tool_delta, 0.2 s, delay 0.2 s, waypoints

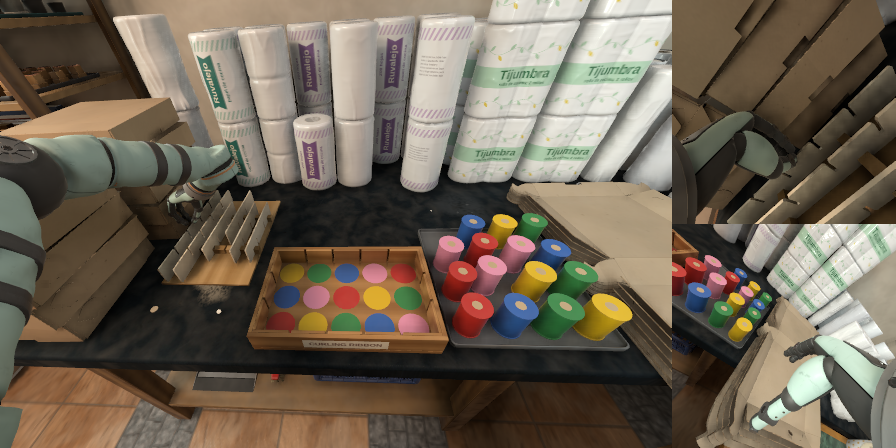R 483 243 42, 0 100 -1, 24 1 97, 81, tips 13 -10 103, 18 89 104, 3 90 105. L -388 390 491, -18 98 1, 98 18 -5, 1, tips 13 -34 102, 17 -46 103, 4 -49 104. Base. Head 14 29. Camera 450, -3 65 76, 100 5 0

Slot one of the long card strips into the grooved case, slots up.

R499500500499500500500 L502502513500500500511t499507502i501494502m500498501 B500500500 E499501
